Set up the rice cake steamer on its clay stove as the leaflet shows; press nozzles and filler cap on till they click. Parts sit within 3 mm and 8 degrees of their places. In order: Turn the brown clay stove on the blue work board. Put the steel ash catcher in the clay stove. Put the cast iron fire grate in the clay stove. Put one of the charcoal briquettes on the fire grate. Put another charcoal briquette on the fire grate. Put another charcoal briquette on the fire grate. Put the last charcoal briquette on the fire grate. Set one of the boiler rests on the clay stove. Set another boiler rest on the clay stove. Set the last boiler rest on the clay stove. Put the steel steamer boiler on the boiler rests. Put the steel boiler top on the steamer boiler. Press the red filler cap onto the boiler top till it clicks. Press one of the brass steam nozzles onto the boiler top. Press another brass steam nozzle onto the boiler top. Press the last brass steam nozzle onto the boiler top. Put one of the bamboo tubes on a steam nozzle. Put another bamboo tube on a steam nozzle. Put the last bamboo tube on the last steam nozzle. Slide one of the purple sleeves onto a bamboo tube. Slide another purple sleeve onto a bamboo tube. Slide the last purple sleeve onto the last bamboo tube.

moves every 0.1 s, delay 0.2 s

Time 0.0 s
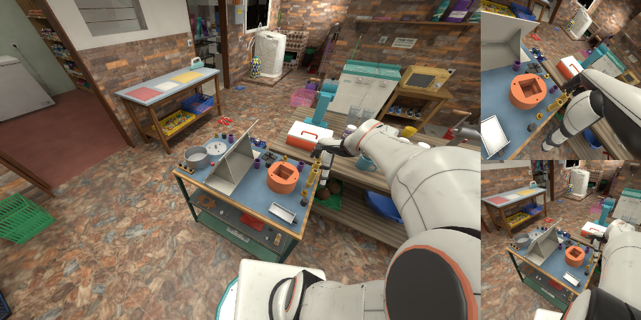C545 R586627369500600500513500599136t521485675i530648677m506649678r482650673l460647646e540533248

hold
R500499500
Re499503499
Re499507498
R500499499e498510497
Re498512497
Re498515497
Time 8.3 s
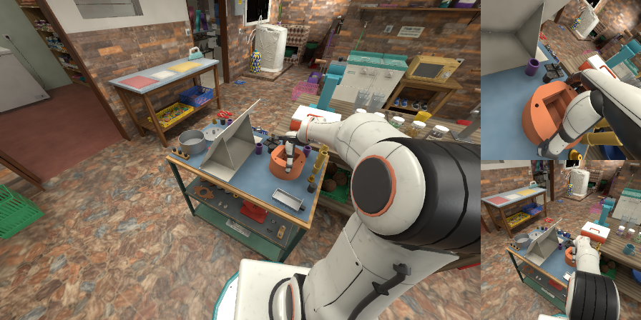C545 R561642400500600500505500600136t528475670i529662669m504661672r481655670l460651643e548534274

R501494500500482501500t489524505r502494501
R501494500500481501500
R501494499500481500500t489524505i500479507r502495501
R501494499500482500500
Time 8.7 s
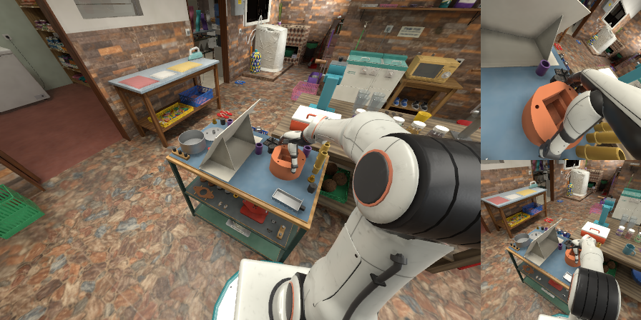C545 R561642400499600500480500598136t524474669i530661669m505660672r482655670l460651643e550535277

R501494499500482501500
R501494499500482501500
R501494499500482500500t491524504m502485503
R501494499500482500500
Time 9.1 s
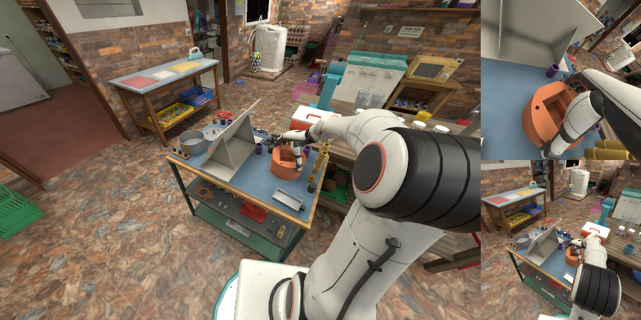C545 R562642399499600500456499590136t522474669i530661669m505660672r482655669l460651643e552537281

R501494499499482501500
R501494499499482501500
R501494498499482500500t492522504m502484503
R500494498500483500500
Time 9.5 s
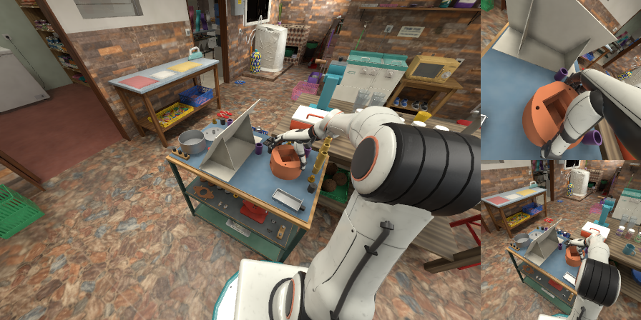C545 R562642399499600500435499576136t521475669i530661669m506661672r483656669l460651643e556539287

R500494499500483500500
R500494499499482500500
R501494499499482500500t501529506i499482506m500488502r500496501
R501494498499483500500
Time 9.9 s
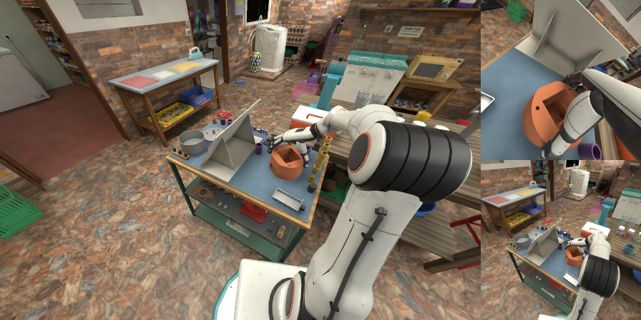C545 R562642399499600500418499557136t521474669i531661669m506661672r483656669l460651643e558542293

R500494498499483500500
R500494498499482500500t495528505m501487502
R500494499499483500500t493527505
R500494499500483500500t492527505i500480506m502487502
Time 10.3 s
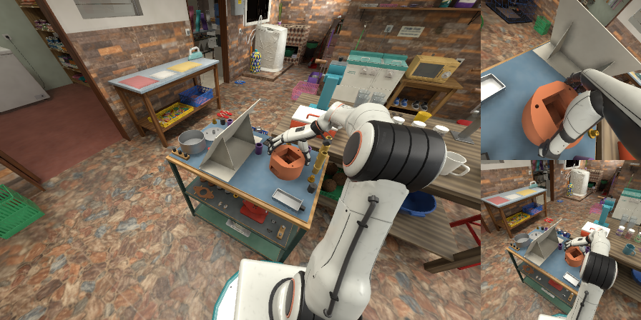C545 R563642399499600500406499535136t526475670i530662669m505661672r482656669l460651643e561546300

R500494499500482500500t491527505
R500494499499482499500t498528505i499481506m501487502
R500494499499483500500
R499495498499485500500
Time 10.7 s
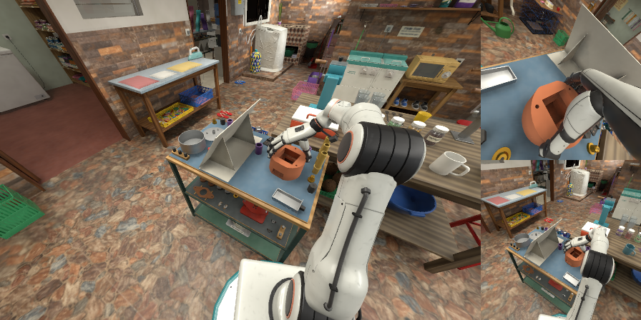C545 R563642399500600500401500511136t525476670i530662669m505662672r482656669l460651643e562551306

R499498499t496527505
R498501500t493527505
R498501499
hold
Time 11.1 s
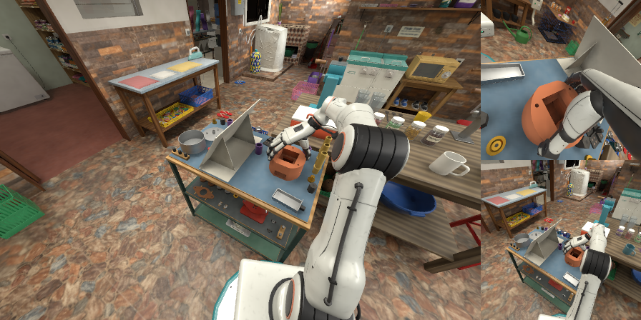C545 R563642399499600500400499498136t527476670i530662668m505661672r482656669l460651643e563554310

Rt492527505
hold
R499501499t496522505i500486505m501490502r501497501
R499502499t498507502i500495502m500497501r500499500
Rt501500500i500501500m500501500r500501500
R499502499t500499499i500501499m500501499r500501499l500502499
Rt500498498i500501498m500501498r500502499l500503498
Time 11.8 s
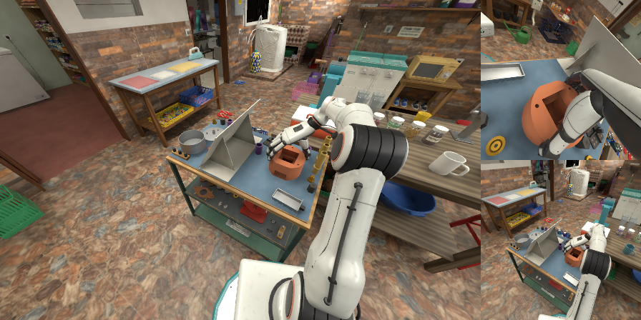C545 R563642399500600500400500498136t527475670i530664668m505662672r482657669l460651643e563554310

Rt499498499i499501498m500502498r500503498l500503498
Rt498495496i499505496m500506495r500507495l500506495
Rt496495496i500503498m500504496r500508494l500510492
R500498499t493495496i501500500
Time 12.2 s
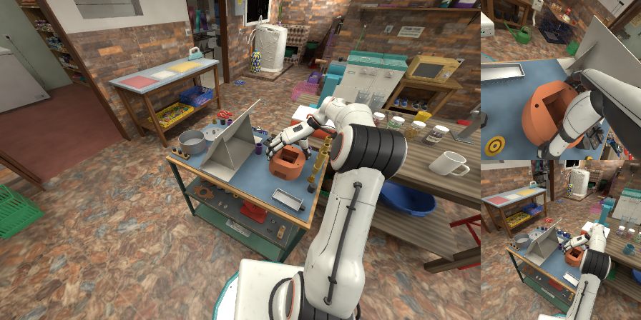C545 R562642399500600500400500498136t527472668i530666666m505665670r482660667l460655641e563554310

R501491499t496498498i500498501r500503498
R501484499t498499500m501499500
R501475499t500499500
R501470499
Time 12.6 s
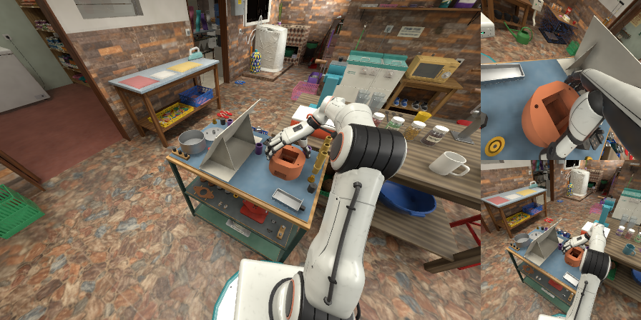C545 R563640399500600500400500497136t522468664i530667665m505668666r482667662l460664633e563553310

R501471499
R500477499
R500487499
hold
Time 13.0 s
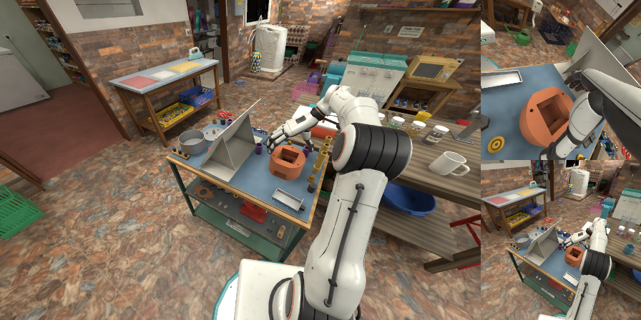C545 R563627399500600500400500498136t521466664i530667665m506667666r482667661l460664633e562552308

hold
hold
hold
hold
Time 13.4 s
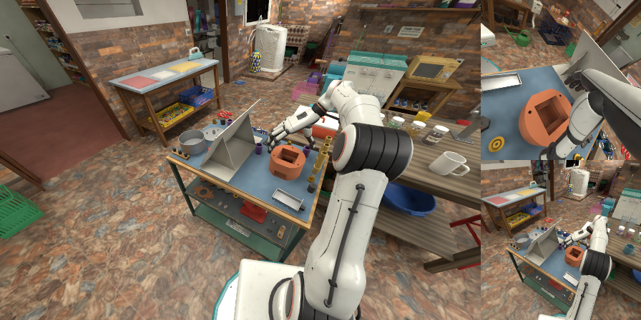C545 R563626399500600499400500498136t521466664i530667665m506667666r482667661l460664633e562552308

hold
R500498498
hold
R500499499
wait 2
Ri500499501
